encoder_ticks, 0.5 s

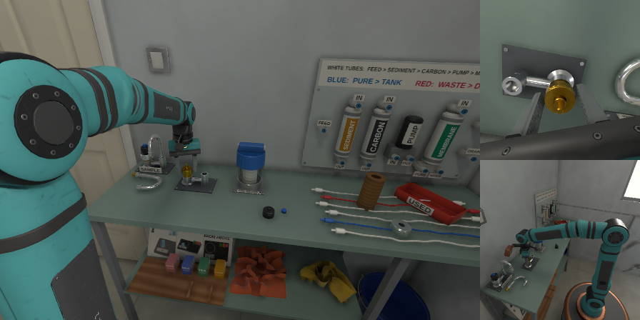R joints 7 0 109 0 71 -20, 638 -69 67, -1 0 -100, -23 97 0, 50. Camera -101 -229 501, 88 -6 -47, -5 -100 3
2125,2051,3292,2047,2851,1817,50

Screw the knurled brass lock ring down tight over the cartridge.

2126,2052,3290,2048,2852,1697,10
